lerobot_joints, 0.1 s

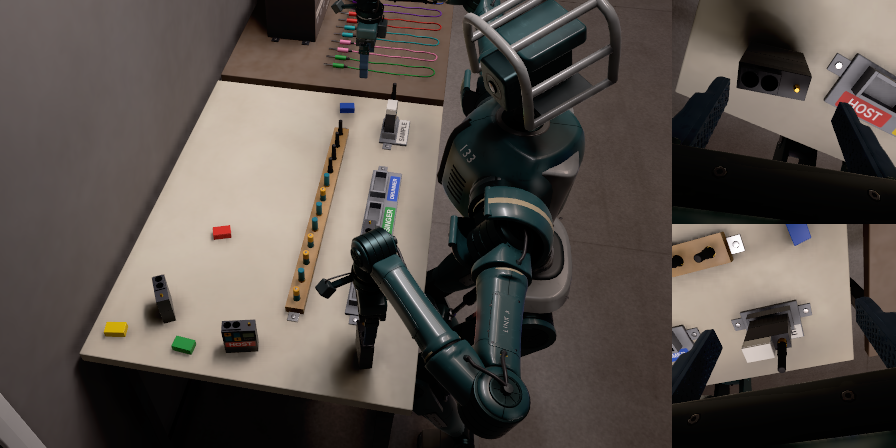R joints 141 77 -125 107 -76 102 -152, 379 -409 1056, 0 0 -100, 0 -100 0, 110. L joints 119 93 -107 141 -81 98 -115, 268 327 982, 1 -1 -100, 27 -96 1, 84. Torso joints 367. Base. Camera 217 989 1995, 11 -65 -75, -98 -18 1
{"right_j1.pos": 141.0, "right_j2.pos": 77.5, "right_j3.pos": -125.2, "right_j4.pos": 107.0, "right_j5.pos": -75.8, "right_j6.pos": 101.5, "right_j7.pos": -152.4, "right_grip.pos": 100, "left_j1.pos": 119.4, "left_j2.pos": 92.6, "left_j3.pos": -106.6, "left_j4.pos": 140.9, "left_j5.pos": -81.1, "left_j6.pos": 98.1, "left_j7.pos": -115.4, "left_grip.pos": 77, "t1.pos": 367.1, "forward.pos": 0.0, "left.pos": 0.0, "turn_left.pos": 0.0}

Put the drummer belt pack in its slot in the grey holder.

{"right_j1.pos": 141.0, "right_j2.pos": 77.4, "right_j3.pos": -125.2, "right_j4.pos": 107.0, "right_j5.pos": -75.8, "right_j6.pos": 101.5, "right_j7.pos": -152.4, "right_grip.pos": 100, "left_j1.pos": 118.7, "left_j2.pos": 94.7, "left_j3.pos": -106.6, "left_j4.pos": 140.4, "left_j5.pos": -82.6, "left_j6.pos": 98.8, "left_j7.pos": -117.4, "left_grip.pos": 77, "t1.pos": 367.1, "forward.pos": 0.0, "left.pos": 0.0, "turn_left.pos": 0.0}
